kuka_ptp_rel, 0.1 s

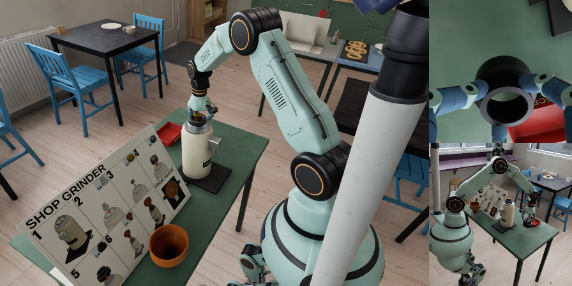R joints 29 37 89 5 47 -73, 466 -270 98, -1 0 -100, 76 65 -1, 46, tips 0 -22 144, 27 14 146, -35 19 147. Torso joints 259. Base. Camera 35 508 742, 32 -70 -64, -89 -46 6

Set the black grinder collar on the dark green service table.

PTP_REL {A1 -0.13, A2 1.31, A3 0.33, A4 0.06, A5 -1.92, A6 0.02}
GRIP(31.1)
SET_thumb({thumb_x 0.0, thumb_y -1.1, thumb_z 0.0})
